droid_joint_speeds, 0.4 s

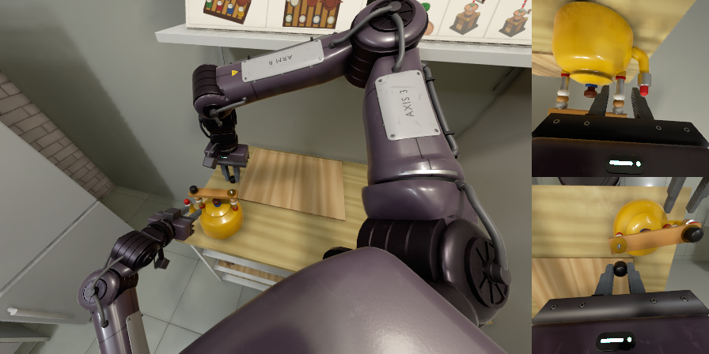R joints 125 34 -124 103 -71 25 -162, 487 -175 227, 0 0 -100, 69 73 0, 21. L joints 0 -7 -6 112 -56 -54 18, 510 -23 135, 55 -61 -57, 75 67 0, 36. Torso joints 799. Base. Head -35 48. Camera 120 -46 648, 55 -38 -75, -57 -82 0

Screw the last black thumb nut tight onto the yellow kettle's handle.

[0.00, -0.01, 0.00, 0.01, 0.01, 0.00, -0.10, 1.00, 0.00, 0.00, 0.00, 0.00, 0.00, 0.00, 0.00, 0.67, 0.000, 0.000, 0.000, 0.000, 0.00, 0.00]
